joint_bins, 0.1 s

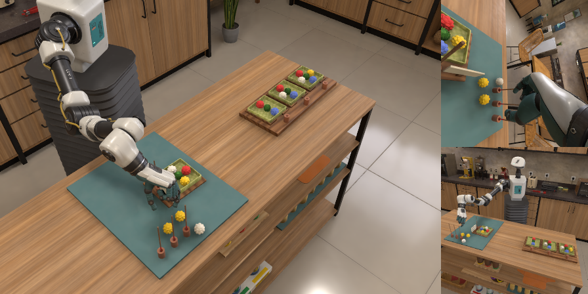R joints 59 39 63 39 -78 -55, 630 -568 138, 20 -37 -91, 87 48 0, 28, tips 15 17 124, 15 76 125, 7 43 74, -10 40 66, -21 39 59. Torso joints 256. Base. Camera 1028 -1195 1095, -24 66 -71, 94 34 0

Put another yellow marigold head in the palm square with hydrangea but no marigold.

123 128 127 130 134 127 75 128 128 128 128 128 128 128 128 128 128 128 128 128 128 128 128 128 128 128
